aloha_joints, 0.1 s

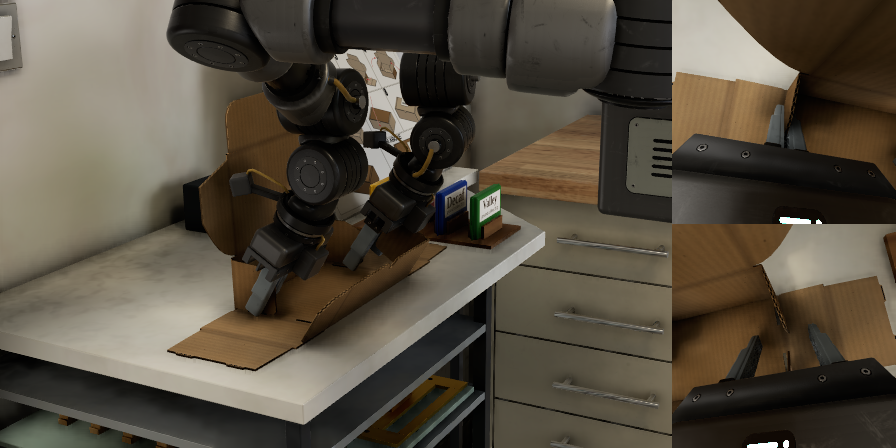R joints 98 3 -126 109 -61 -36 12, 539 -70 937, 55 3 -83, 5 -100 0, 65. L joints 96 16 -123 107 -59 -34 1, 564 145 928, 50 1 -86, 3 -100 0, 3. Torso joints 802. Camera -226 1183 1403, 52 -81 -28, -84 -54 -3
[1.667, 0.279, -2.142, 1.876, -1.028, -0.590, 0.011, 0.02, 1.714, 0.051, -2.194, 1.908, -1.059, -0.627, 0.216, 0.59, 0.802]

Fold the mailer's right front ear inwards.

[1.643, 0.280, -2.152, 1.851, -1.003, -0.596, -0.016, 0.00, 1.705, 0.050, -2.192, 1.841, -1.028, -0.605, 0.149, 0.46, 0.800]
